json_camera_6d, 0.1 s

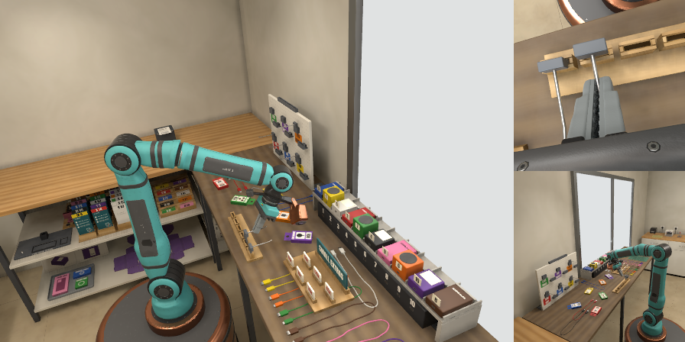R -2 222 1421, -40 87 30, -31 -43 85, 3. Camera 1759, -11 -87 -48
{"arm": {"position": [-0.002, 0.222, 1.421], "rotation": [-0.865, -0.243, -0.438, -0.308, -0.432, 0.848], "gripper": 0.003}}

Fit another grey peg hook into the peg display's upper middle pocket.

{"arm": {"position": [0.000, 0.187, 1.432], "rotation": [-0.865, -0.243, -0.438, -0.308, -0.431, 0.848], "gripper": 0.000}}
